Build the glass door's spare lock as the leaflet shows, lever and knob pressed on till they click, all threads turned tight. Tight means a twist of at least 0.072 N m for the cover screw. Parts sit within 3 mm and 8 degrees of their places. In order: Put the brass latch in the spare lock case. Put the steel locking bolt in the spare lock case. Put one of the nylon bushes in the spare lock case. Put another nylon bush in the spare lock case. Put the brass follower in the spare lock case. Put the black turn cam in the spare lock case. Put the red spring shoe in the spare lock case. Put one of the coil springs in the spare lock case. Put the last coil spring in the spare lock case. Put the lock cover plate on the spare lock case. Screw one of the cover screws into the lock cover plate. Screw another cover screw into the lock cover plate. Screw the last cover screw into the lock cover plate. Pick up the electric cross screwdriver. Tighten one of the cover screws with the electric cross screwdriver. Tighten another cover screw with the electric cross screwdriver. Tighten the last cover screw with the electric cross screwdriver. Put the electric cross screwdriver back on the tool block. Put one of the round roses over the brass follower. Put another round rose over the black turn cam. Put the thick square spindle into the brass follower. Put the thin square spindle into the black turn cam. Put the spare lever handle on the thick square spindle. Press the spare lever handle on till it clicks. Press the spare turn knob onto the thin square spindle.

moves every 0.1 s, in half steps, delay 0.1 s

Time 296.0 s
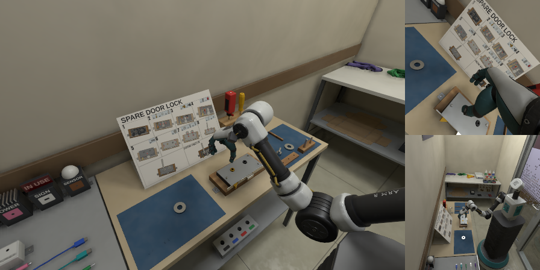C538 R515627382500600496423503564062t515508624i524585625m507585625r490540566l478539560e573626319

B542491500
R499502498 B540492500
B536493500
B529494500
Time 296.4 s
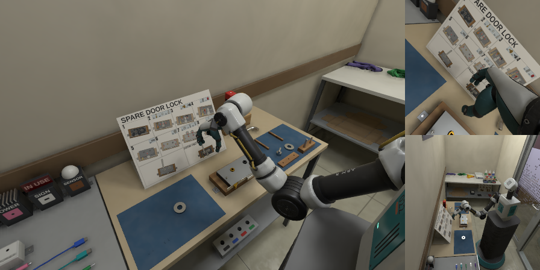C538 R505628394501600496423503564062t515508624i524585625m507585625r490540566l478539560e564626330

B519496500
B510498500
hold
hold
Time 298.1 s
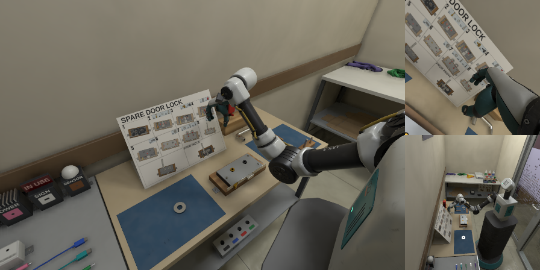C538 R517615421506600501429503570062t515508624i524585625m507585625r490540566l478539560e570619359

R534466594503512500500
R533466595503512500500
R536468593501512502500
R539468593501514504500
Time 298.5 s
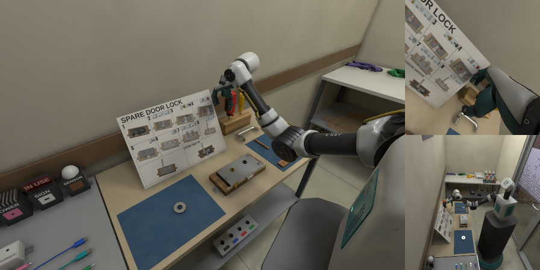C538 R524608440506600502434503575062t515508624i524585625m507585625r490540566l478539560e574609372

R543472590500514507500
R545474586500514507500
R539480570499512506500
R529486550501508504500
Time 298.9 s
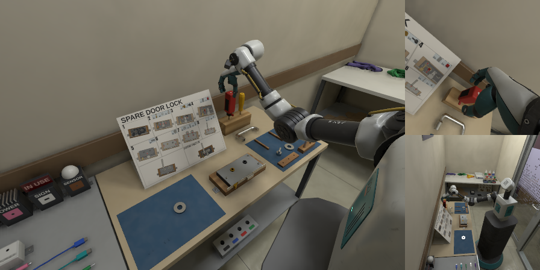C538 R532602460503600500442501581062t515508624i524585625m507585625r490540566l478539560e577596381

R519492533502506503500
R513494521502504503500
R507496510
hold
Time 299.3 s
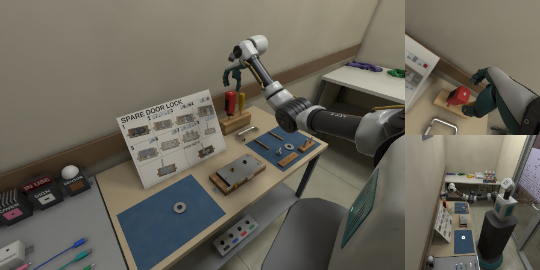C538 R537599469500600500446500584062t515508624i524585625m507585625r490540566l478539560e578590385

R500500497
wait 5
R499498496
hold
hold
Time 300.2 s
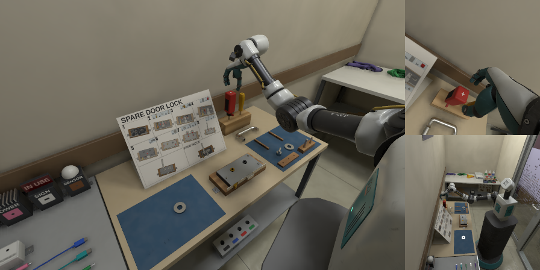C538 R537599469500600500446500584062t515508624i524585625m507585625r490540566l478539560e578590385

R500500497
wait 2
R496518495500496500500
R494536495500492500500
R494552495500492500500
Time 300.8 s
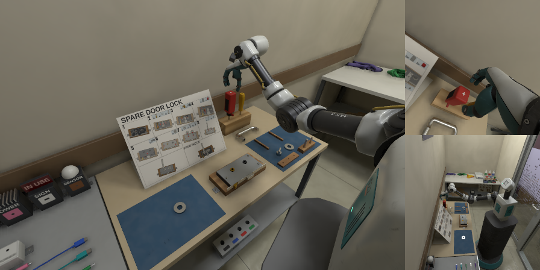C538 R536602468500600500444500583062t515508624i524585625m507585625r490540566l478539560e578592384

R498558497
R500560497
R500560497
R500560497
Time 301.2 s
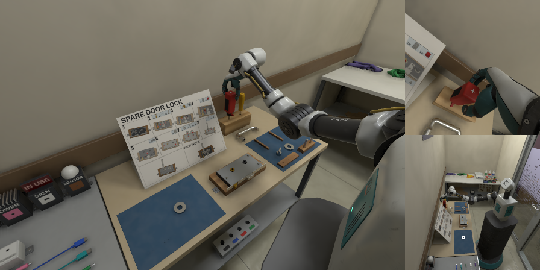C538 R536614468500600500442500582062t515508624i524585625m507585625r490540566l478539560e581597382

R499558496
R499548496
R500534497
R502520499
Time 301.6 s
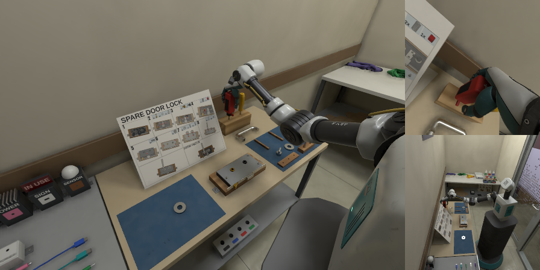C538 R536623468500600500442500582062t515508624i524585625m507585625r490540566l478539560e582601380

R500512497
hold
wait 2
Rt500505500i500495500m500495500
hold
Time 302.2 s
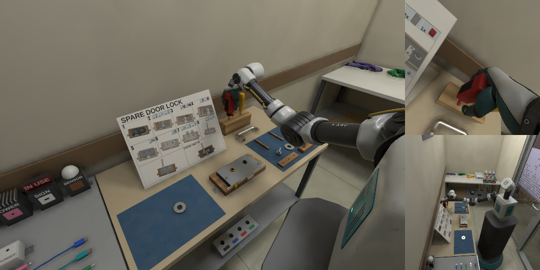C538 R536626468500600500442500582062t515508624i524585625m507585625r490540566l478539560e583602380

Rt500505500i500495500m500495500
Rt500504500i500495500m500495500
Rt500499500i500495500m500495500
Ri500495500m500495500
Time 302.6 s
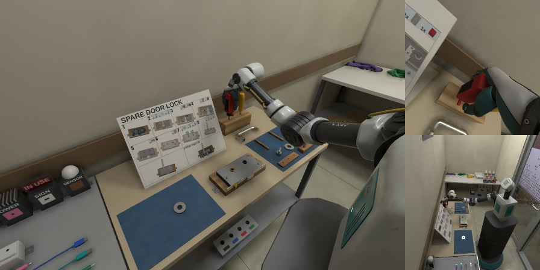C538 R536626468500600500442500582051t515513624i524579625m506579625r490540566l478539560e583602380

Ri500495500m500495500
Ri500495500m500495500
Rt500509499m500497499
Rt502529495i498488498m499489497r500500497l501500498
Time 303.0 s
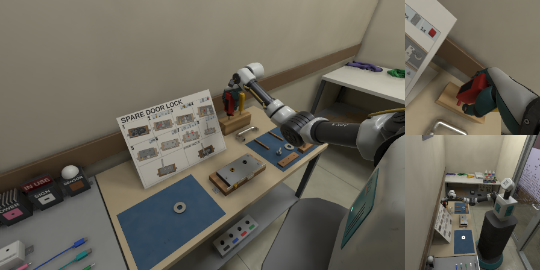C538 R536625468500600500442499582047t515512624i524574626m507574625r490540566l478539560e583602380

Rt504544486i497480494m499481492
Rt504540485i497475492m499477491r500500497l501500497
Rt504542483i497471490m499473489r500500497
Rr500500497l501500498
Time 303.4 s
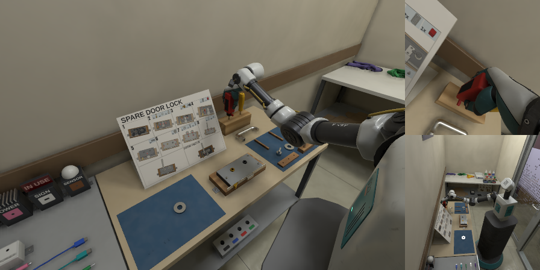C538 R536626468499600501442499582036t516522624i523573625m506573625r490540563l479539557e583602380

Rr500500497l500500498
Rt504542482r500500497l500500498
hold
Rt503542482r500501497l500501498
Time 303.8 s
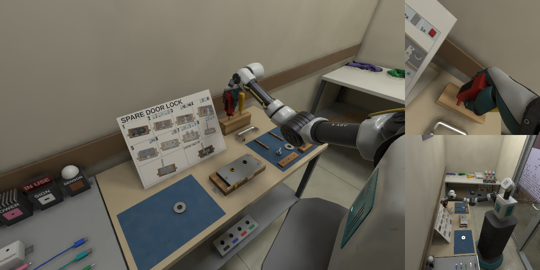C538 R536625468499600500442499582035t516521624i522572625m505571625r490540559l479539554e583602380

R500496497
R500486497
R499468498r499501499l500501498
R500444500
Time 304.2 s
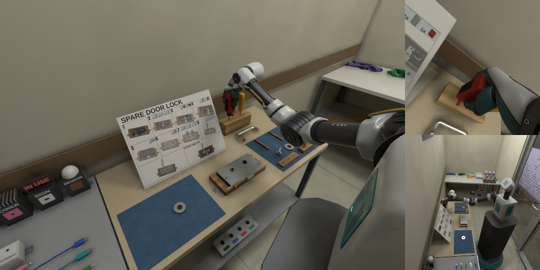C538 R536624468500600500442500582035t516522624i522572625m505571625r490541557l479540553e583601380

R500428500
R500422500t502543482r500501499l500501499
R499428498
R499442498
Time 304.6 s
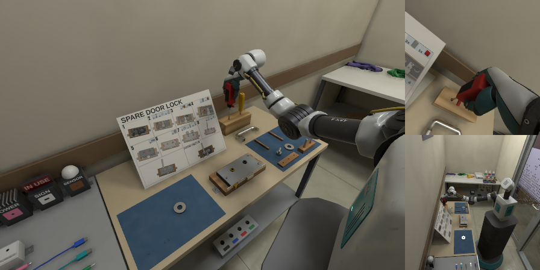C538 R536611469500600500442500582035t516521624i522572625m505571625r490542556l478542551e580596382

R500458497
R500472497
R500482497
hold
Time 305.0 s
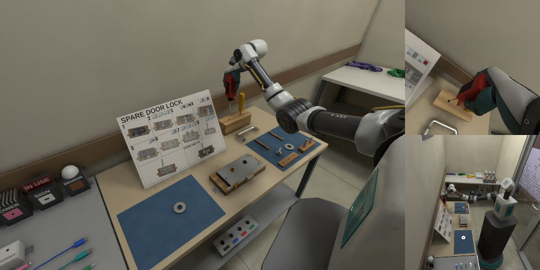C538 R536603469500600500442500582035t515521624i522572625m505571625r490542556l478542551e578591384

hold
hold
B496501500
B486504500
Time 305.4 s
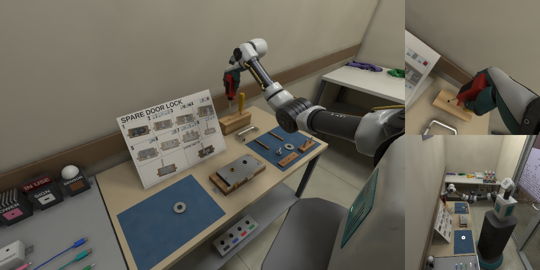C538 R536603469500600500442500582035t515521624i522572625m505571625r490542556l478542551e578591384

Rt502542482r500501500 B472508499
B459512499
B449515499
B444516498
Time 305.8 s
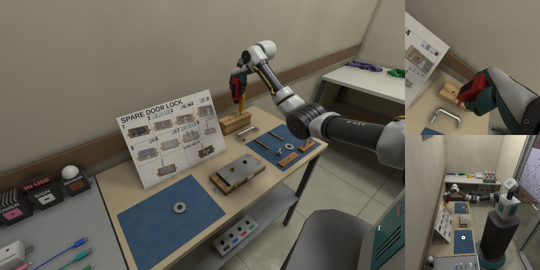C538 R544603458500600500443500582035t514521624i522572625m505571625r490543556l478542551e585591375

B445516498
B450514499
B459512499
B471508499
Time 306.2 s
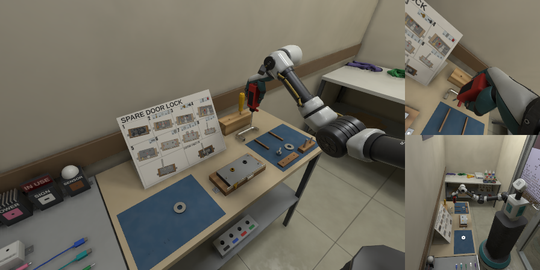C538 R560602436500600500443499582035t513521624i522571625m505571625r490543556l478542551e601591352

B485504499
hold
hold
hold
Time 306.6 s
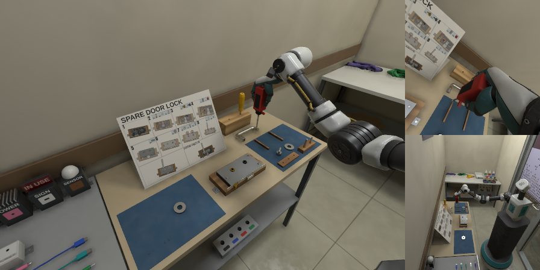C538 R563603434500600500443499582035t513521624i522571625m505571625r490543556l478542551e604591348

hold
hold
hold
hold
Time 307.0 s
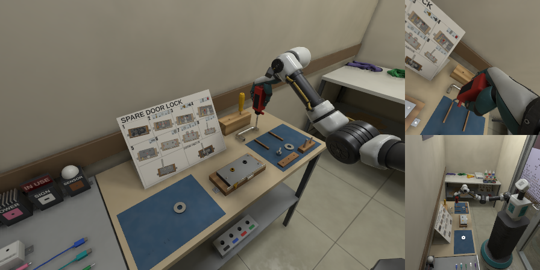C538 R562603434500600500443500582035t513521624i522571625m505571625r490543556l478542551e603591349

hold
hold
R487506465501492502500
R473514436501484502500
R467522418503480500500
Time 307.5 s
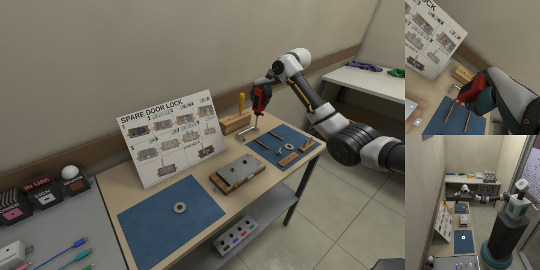C538 R560604430499600501440499580035t513521624i522571625m505571625r490543556l478542551e604593348

R465518419503480500500
R465520419501480502500
R466518423501480502500
R472518431501484502500
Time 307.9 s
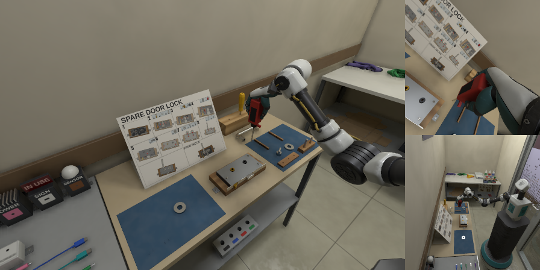C538 R554608414499600502430497571035t513521624i522571625m505571625r490543556l478542551e608604342

R476514443500486500500
R484510457498490501500
R489504471498494501500
hold
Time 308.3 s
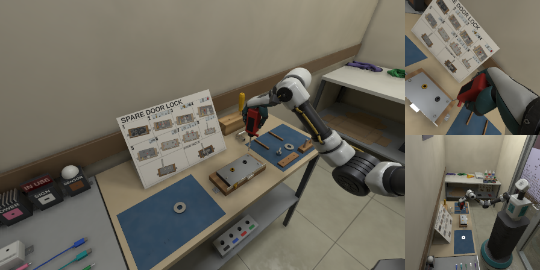C538 R550611404498600503424497565035t513521624i522571625m505571625r490543556l478542551e609610338

R498500494500498500500
hold
hold
hold
